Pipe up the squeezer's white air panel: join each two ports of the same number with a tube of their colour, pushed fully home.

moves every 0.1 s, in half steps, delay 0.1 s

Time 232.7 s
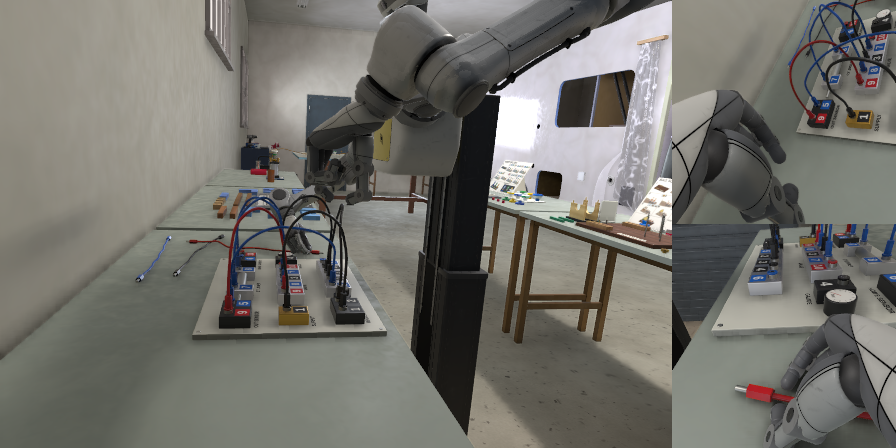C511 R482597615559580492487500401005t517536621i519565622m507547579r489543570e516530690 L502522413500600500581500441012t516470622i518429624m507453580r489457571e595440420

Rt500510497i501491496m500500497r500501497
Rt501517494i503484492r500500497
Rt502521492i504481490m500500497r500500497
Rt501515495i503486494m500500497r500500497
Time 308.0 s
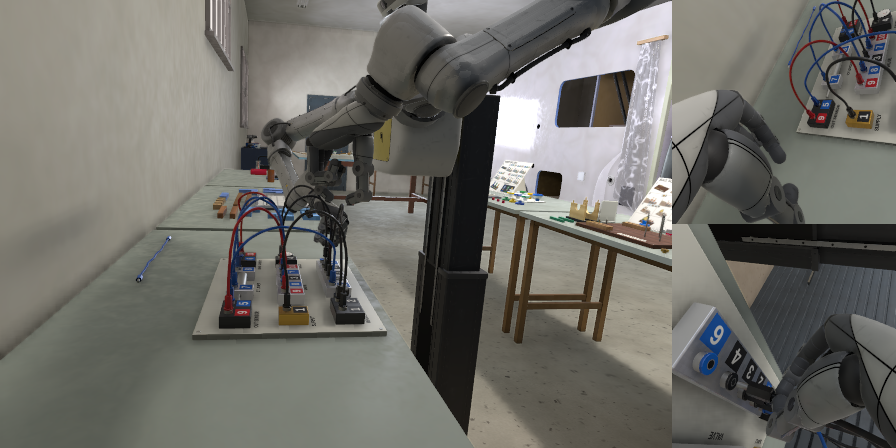C511 R497572546477558422597511480000t518543623i520557625m507549567r489547560e449502657 L502522413500600500581500441012t516470622i518429624m507453580r489457571e596440420

R503500501t503524488i505478485
Rt503525488
Rt503525487i505478484
Rt503525487i505477484
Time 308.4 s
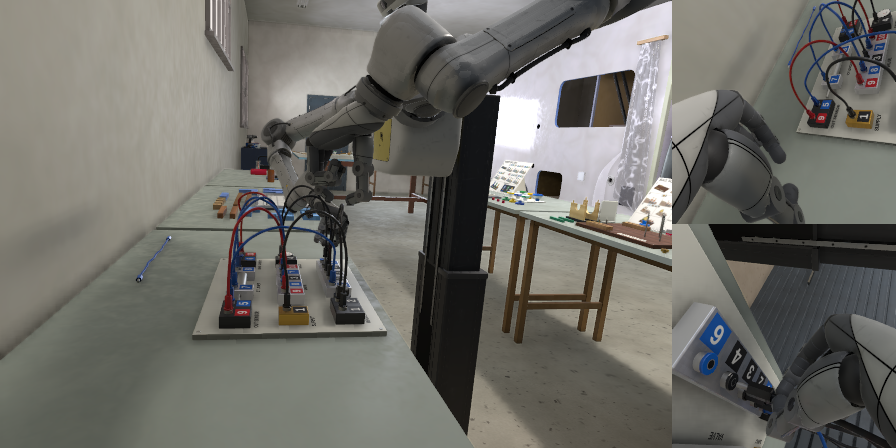C511 R497572546477558422597511480000t518543623i519557625m507549567r489547560e449502657 L502522413500600500581500441012t516470622i518429624m507453580r489457571e596440420

Rt503526486
Rt503526486i505476483
R503502501499500498500t503527485
R501504502t504527485i506475482
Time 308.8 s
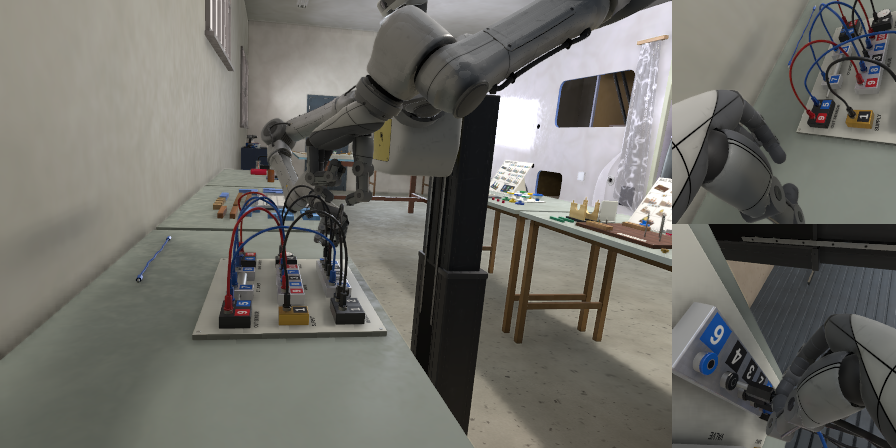C511 R497572546477558422597511480000t518543623i520557625m507549567r489547560e449502657 L502522413500600500581500441012t516470622i518429624m507453580r489457571e596440420

R502506504t504527485
R502506504t504527485
R501506502t504528485
R501506502t504528485
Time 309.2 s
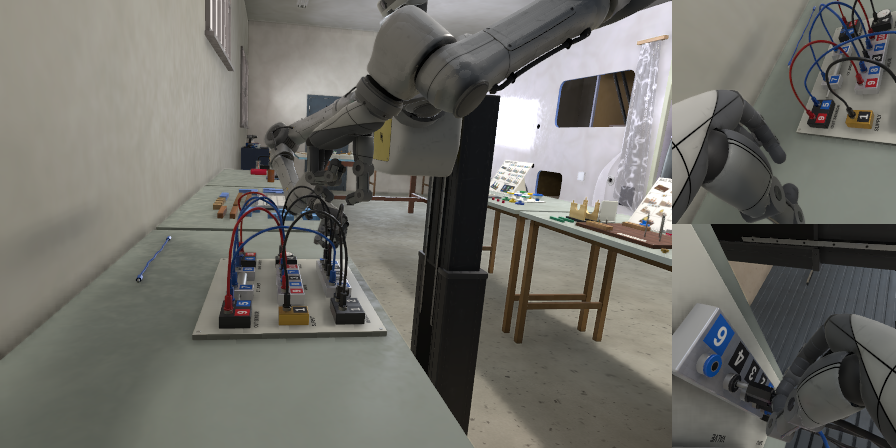C511 R497573546478558421597510480000t518543623i519557625m507549567r489547560e452506660 L502522413500600500581500441012t516470622i518429624m507453580r489457571e596440420

Rt504528485
Rt504528485
Rt504528485
Rt504528485
